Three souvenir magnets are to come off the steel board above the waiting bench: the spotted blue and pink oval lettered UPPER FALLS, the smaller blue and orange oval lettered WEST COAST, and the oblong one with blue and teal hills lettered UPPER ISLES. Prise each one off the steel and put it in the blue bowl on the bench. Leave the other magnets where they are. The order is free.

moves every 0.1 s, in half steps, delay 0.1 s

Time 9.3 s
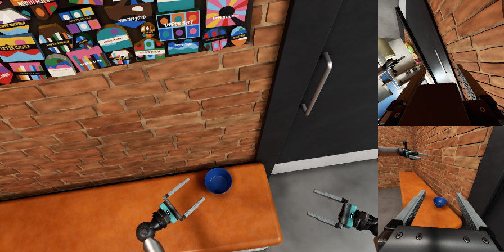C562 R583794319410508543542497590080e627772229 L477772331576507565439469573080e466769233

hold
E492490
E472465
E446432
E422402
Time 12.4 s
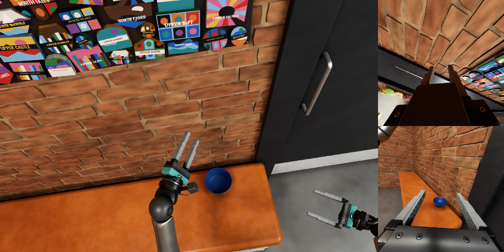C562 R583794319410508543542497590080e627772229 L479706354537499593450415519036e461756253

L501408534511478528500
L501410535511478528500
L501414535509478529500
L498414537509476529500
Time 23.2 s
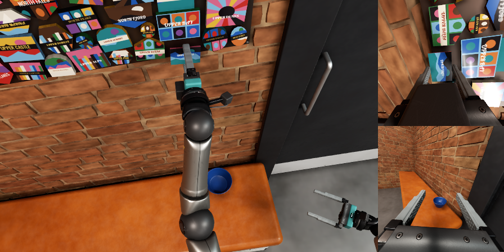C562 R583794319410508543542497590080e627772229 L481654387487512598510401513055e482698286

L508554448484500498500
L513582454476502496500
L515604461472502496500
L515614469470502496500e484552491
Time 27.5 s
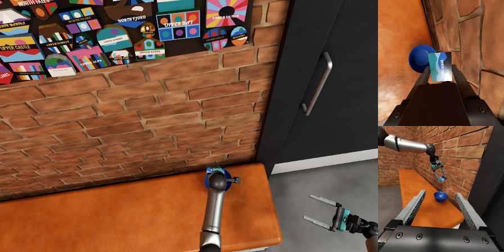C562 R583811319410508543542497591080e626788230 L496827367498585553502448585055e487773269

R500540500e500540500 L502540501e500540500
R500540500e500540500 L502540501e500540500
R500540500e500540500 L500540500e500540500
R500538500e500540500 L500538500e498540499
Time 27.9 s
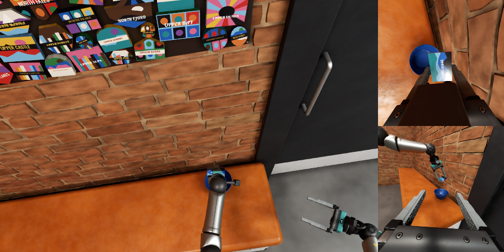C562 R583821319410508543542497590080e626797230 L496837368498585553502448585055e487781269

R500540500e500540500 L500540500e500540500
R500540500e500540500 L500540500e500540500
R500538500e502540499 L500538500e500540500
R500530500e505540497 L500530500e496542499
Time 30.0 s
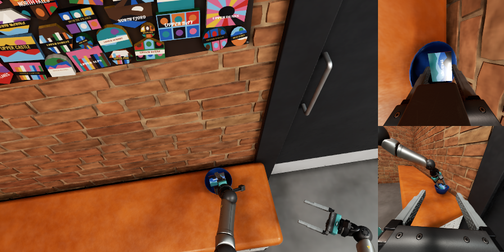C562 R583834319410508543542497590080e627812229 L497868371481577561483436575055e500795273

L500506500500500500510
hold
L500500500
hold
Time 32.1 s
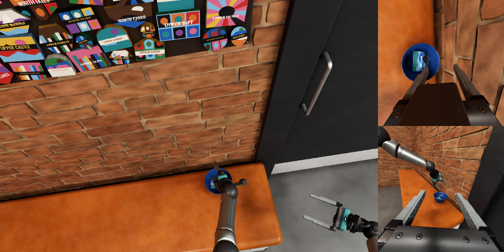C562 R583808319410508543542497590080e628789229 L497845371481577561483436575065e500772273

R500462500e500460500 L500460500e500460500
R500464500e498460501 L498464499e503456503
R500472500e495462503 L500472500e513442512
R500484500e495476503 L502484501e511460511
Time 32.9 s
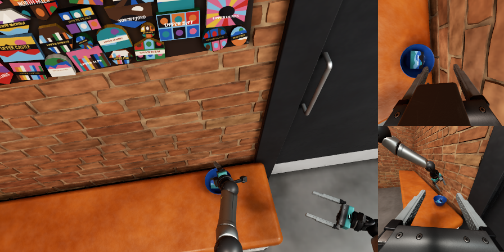C562 R583799319410508543542497590080e627777229 L497836370481577561483436575065e502758274

hold
L499482502502500501500
L501464504503504503500
L499446504505506505500
L500426506506508508500
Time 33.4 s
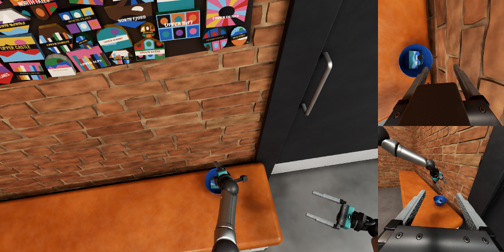C562 R583799319410508543542497590080e627777229 L497832371481576562485435575065e499762271

L503408505508510508500
L505396505509512511500e461510483
L505390505509514511500
L504390507509514511500
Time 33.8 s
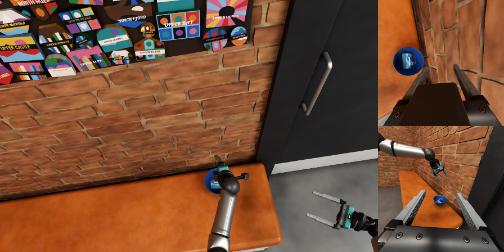C562 R583799319410508543542497591080e627777229 L497815372481572567493431572065e491766266

L505388505511512513500
L505390505511512513500
L503390503511512513500e476480512
L503388503511512513511e475474516
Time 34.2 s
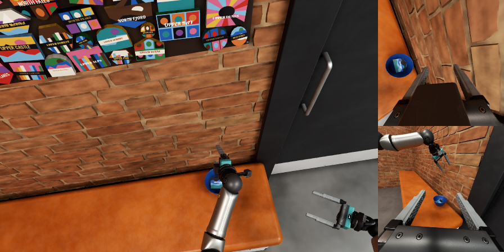C562 R583799319410508543542497590080e627777229 L498788372481564575509425566065e486765266

L503390503510512515500e480472519
L505392504508512515500e484470520
L503392503511510513500e485468523
L504388501511510513500e487464523
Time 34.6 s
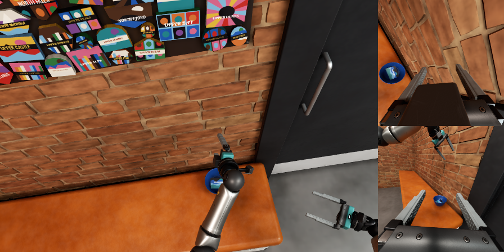C562 R583799319410508543542497590080e627777229 L499764373482556581523422559076e481759270

L504390501510510515500e491460525
L503388503512510516500e491456525
L503392503510510515500e491454525
L503390503510510517500e495450526
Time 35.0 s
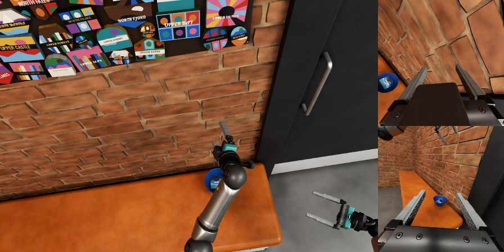C562 R583799319410508543542497590080e627777229 L500739373482546587536421549076e478750275

L503388503512510518500e496448524
L505388504512508518500e497444524
L503390503512508516500e498442522
L503390505512508518500
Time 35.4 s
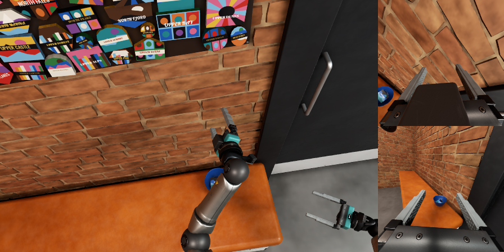C562 R583799319410508543542497590080e627777229 L500715373483537592550423540076e478738280

L503388505512508518500
L504388507512508518500
L502390509514508518500
L501390511513506520500e504434507
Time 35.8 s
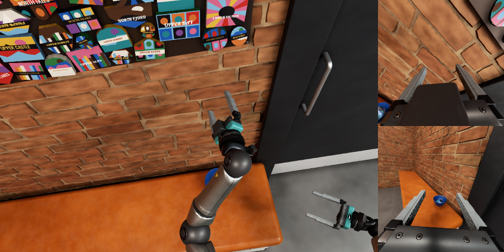C562 R583799319410508543542497590080e627777229 L501690374485526595562427530076e479725285

Re500500500 L503390513513506520500e507428506
L504390516515506521500e510428503
L502392523516506523500
L498396531516506523500
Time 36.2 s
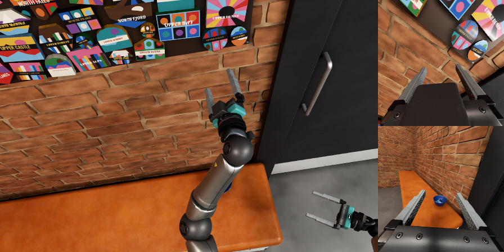C562 R583799319410508543542497590080e627777229 L502666377486514598574436520076e480709286

L498414537515504521500
L498438537512502518500
L498464531508502510500
L496484522
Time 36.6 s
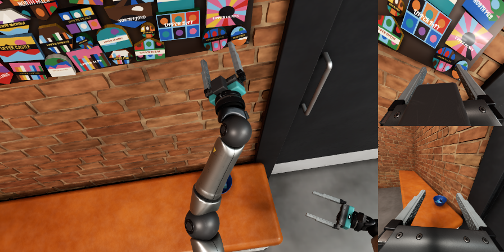C562 R583799319410508543542497590080e627777229 L502647385488502599584447511076e486696285

L497496512502500501500
L500500506
hold
L500500500
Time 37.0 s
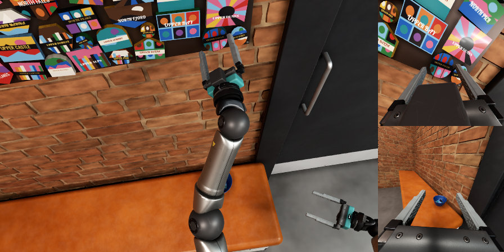C562 R583799319410508543542497590080e627777229 L501645388488500599585448510076e489693285

hold
hold
L497498510499500502500
L497494518
L498494522
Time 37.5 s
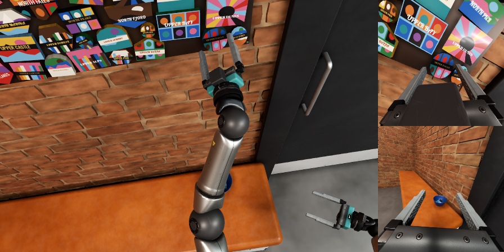C562 R583799319410508543542497590080e627777229 L501645389488500599585448510076e489693285

L496498522
L498500516
L499502510
L500500506
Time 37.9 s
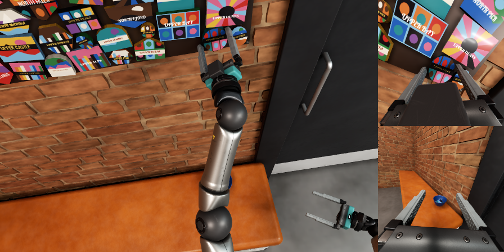C562 R583799319410508543542497590080e627777229 L500644393488500599585449510076e493688284

hold
hold
hold
L500502500500500500460
L500500500500500500460
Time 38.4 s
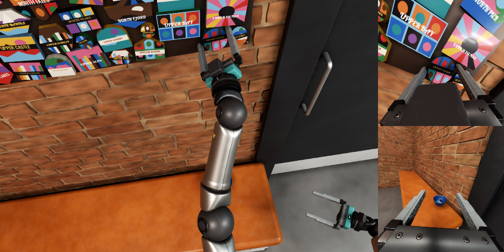C562 R583799319410508543542497590080e627777229 L500644394488500599585449510076e494688284

L498500499500500500460
L498500499500500500490
L499500496496494499490
L502500486492486500490
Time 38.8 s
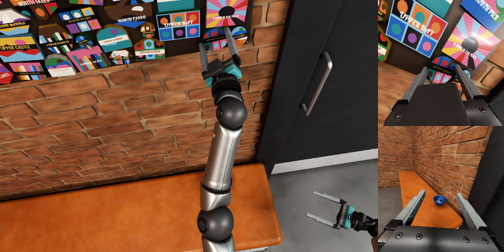C562 R583799319410508543542497590080e627777229 L500644394488500599585449510069e494688284

L504502472490484499500
L504502455
L505518454494496498500
L503544453490500499500
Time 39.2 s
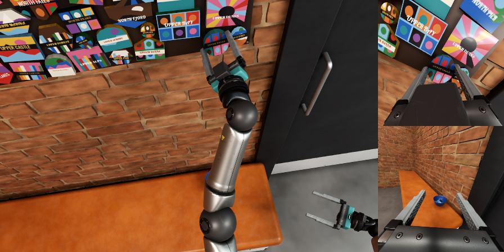C562 R583799319410508543542497590080e627777229 L501644390480505598584449519068e494688284

L505566454484502498500e453550506
L502588461479504494500
L498604470477504494500
L498612477476504496500
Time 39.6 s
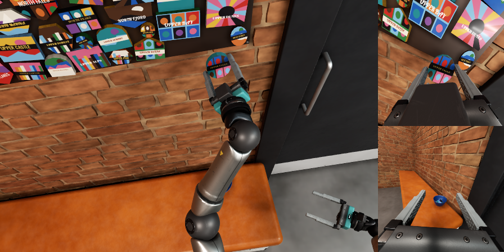C562 R583799319410508543542497590080e627777229 L502658379481516597583449524068e485699286

L498610479478504496500
L498608483480504497500
L495612486481504495500e472558490
L497610489481502495500e476550489
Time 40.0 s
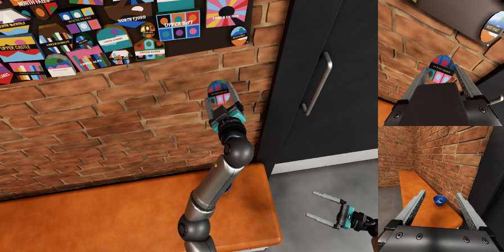C562 R583799319410508543542497590080e627777229 L501679374484530594582451529068e478714285

L497608489480502497500
L496608491482502497500
L496610491483504495500
L496608491483504495500
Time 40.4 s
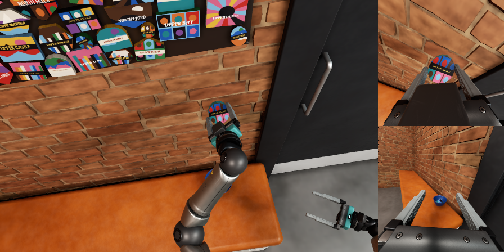C562 R583799319410508543542497590080e627777229 L500703372487543589581453535068e474726282

L496608493482502497500
L495606495484502498500e487542480
L495608495485502496500
L495608495485502496500
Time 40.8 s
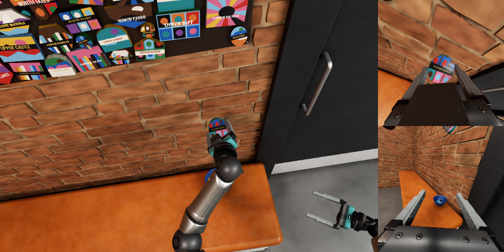C562 R583799319410508543542497590080e627777229 L499730370491556582581456539068e471737278

L495606495485504496500
L495608495487504496500
L495608496486502498500
L497608497486502498500e501528482
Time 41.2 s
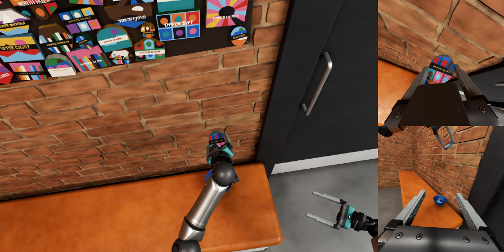C562 R583799319410508543542497590080e627777229 L498754369495565576580458542068e470747273

L499606498487502496500e500526484
L497604497488502497500
L496608499488502497500
L496604501490502497500
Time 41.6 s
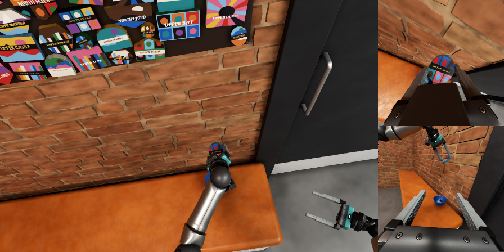C562 R583799319410508543542497590080e627777229 L497778369497573568580461545068e470753269

L498604501
L497604503498500499500
L499596504
L498582506
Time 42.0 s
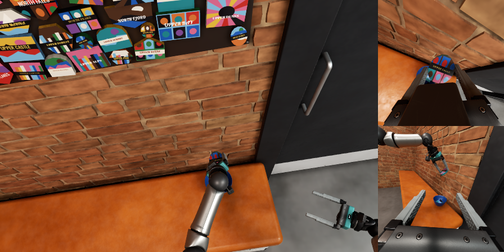C562 R583799319410508543542497590080e627777229 L497798369498576565580462547068e475759267

L499562504
L499544504
L499526502
hold
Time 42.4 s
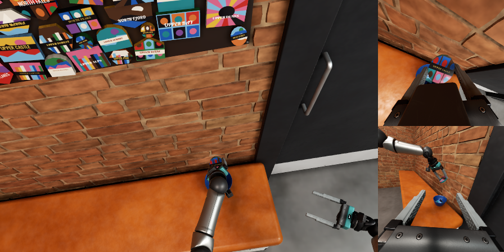C562 R583799319410508543542497590080e627777229 L497816370498576565580462547068e480762267

hold
hold
hold
L500500500
R500506500 L500506500
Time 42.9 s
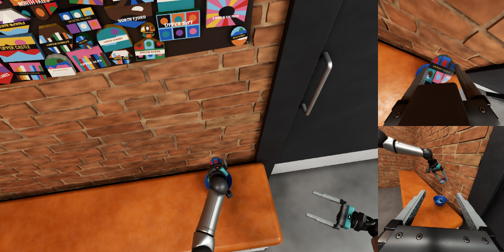C562 R583799319410508543542497590080e627777229 L497817370498576565580462547068e480762267

R500518500e500516500 L500518500e497512503
R500532500e500534500 L500532500e495528503
R500544500e500542500 L498544499e499540502
R500550500e497542503 L500550500e506542502
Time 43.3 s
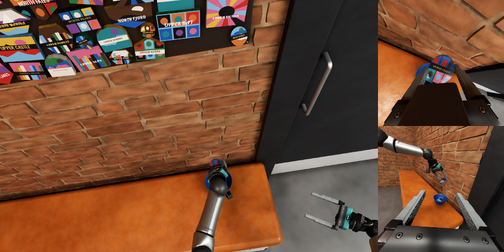C562 R583803319410508543542497590080e627781230 L497821370498576565580462547068e480765267

R500546500e498540501 L500546500e504540501
R500540500e500540500 L500540500e502538501
R500538500e502538501 L500538500e499538502
R502538501e502538499 L500536500e499538502
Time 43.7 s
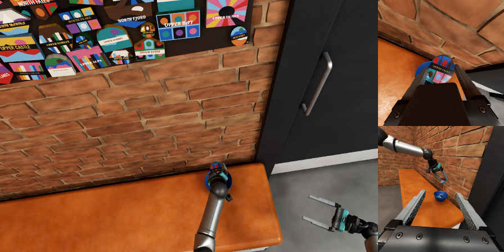C562 R583814319410508543542497591080e626790230 L497833370498576565580462547068e481774267

R502538501e500538500 L499536502e499538502
R500538500e500540500 L500538500e500538500
R500540500e500540500 L500540500e500540500
R500538500e501540498 L500538500e500540500
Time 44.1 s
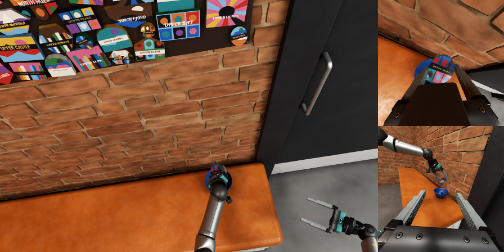C562 R583823319410508543542497590080e626798230 L497841371499576565580462547068e481782267

R500538500e501540498 L500538500e500540500
R500540500e500540500 L500540500e500540500
R500538500e502540501 L500538500e500540500
R500536500e502540499 L500536500e498540499
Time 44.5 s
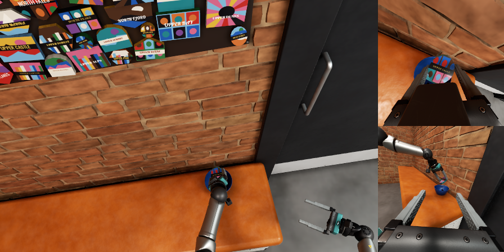C562 R583831319410508543542497590080e626807230 L496849371498576565580462547068e481791267

R500528500e505538497 L500528500e496538501
R500516500e503526497 L500516500e496524501
hold
hold
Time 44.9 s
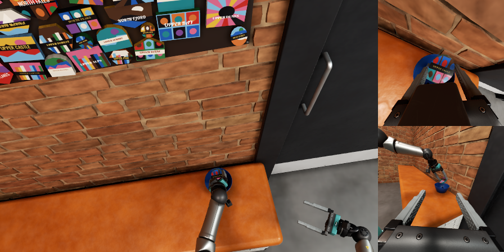C562 R583837319410508543543497590080e627815229 L497855371498576565580462547068e480799267

hold
hold
L501512498
L501524498
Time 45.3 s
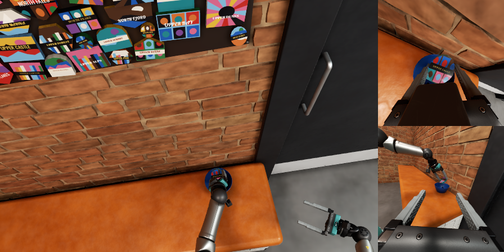C562 R583837319410508543542497590080e627815229 L497855371498576565580462547068e480799267

L501538498
L501544498
L501542498
L500534500
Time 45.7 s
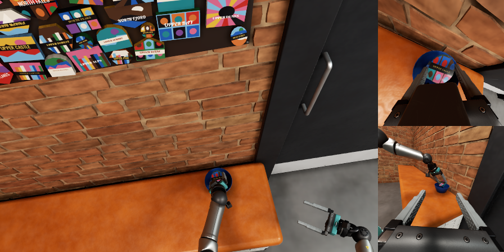C562 R583837319410508543542497590080e627815229 L497863370499576565580462547068e483800267

L500524500
L501518498
L500510500
L500506500499500502510
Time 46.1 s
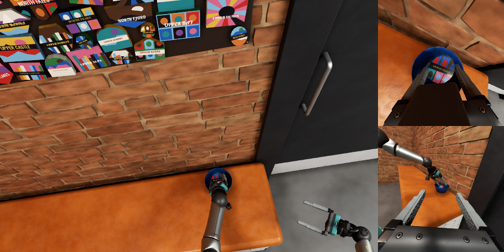C562 R583837319410508543542497590080e627815229 L497868370499576565580462547068e486800268

hold
hold
hold
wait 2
R500498500 L500498500
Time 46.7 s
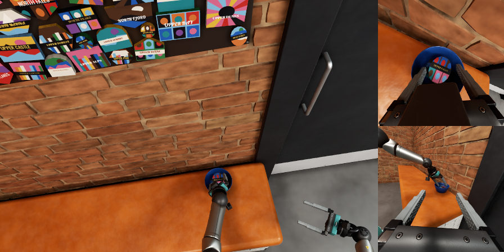C562 R583837319410508543542497590080e627815229 L497869370498576565580463547078e487800269

R500490500e500488500 L500490500e498488501
R500478500e500476500 L498478499e499474502
R500466500e500464500 L500464500e500464500
R500456500e501460498 L500456500e499462498
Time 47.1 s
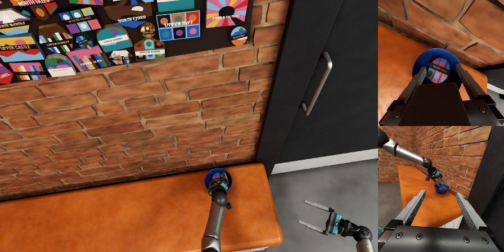C562 R583833319410508543542497590080e627812229 L497865370498576565580463547078e487797269

R500448500e503458497 L500448500e493460496
R500452500e502458499 L499454498e494460498
R500456500e502458499 L501458498e498460499
R500462500e500460500 L500464500e502460501
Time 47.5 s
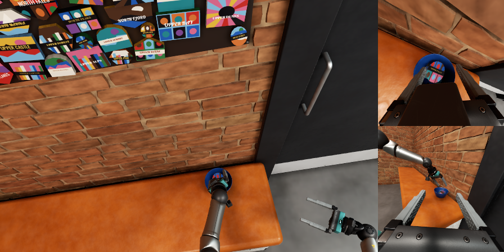C562 R583822319410508543542497590080e627803229 L497854370498576565580463547078e486788268

R500462500e500460500 L500462500e502460501
R500460500e500460500 L500458500e500460500
R500458500e500460500 L500458500e498460499
R500462500e498460499 L498462499e500460500
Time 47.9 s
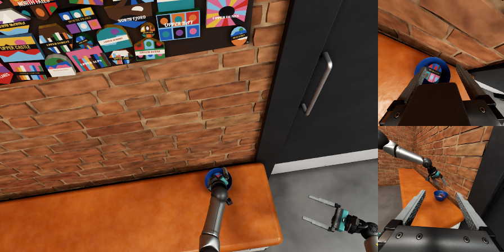C562 R583813319410508543542497590080e628794229 L497845370498576565580462547078e486779268

R500464500e498460499 L500462500e502458501
R500460500e500460500 L500460500e500458500
R500458500e500460500 L500458500e500458500
R500460500e500460500 L500460500e502460501
